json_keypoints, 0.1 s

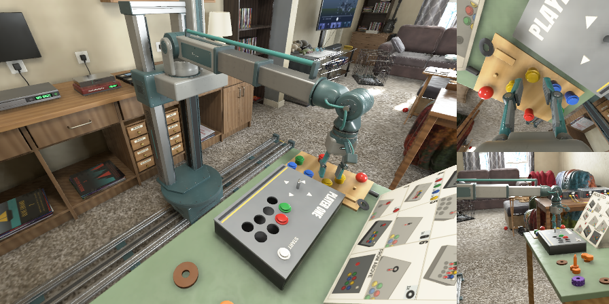R 869 -66 70, 0 0 -100, -81 -59 0, 38. Base. Camera 1004 -672 513, -57 60 -57, 72 69 1
{"arm": {"points": [868.6, -66.2, 189.6, 891.9, -49.0, 69.6, 845.4, -83.2, 69.6]}, "base": [0.0, 0.0, 0.000]}

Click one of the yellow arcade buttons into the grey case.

{"arm": {"points": [868.8, -66.2, 169.8, 892.0, -49.0, 49.8, 845.5, -83.2, 49.8]}, "base": [0.0, 0.2, 0.000]}
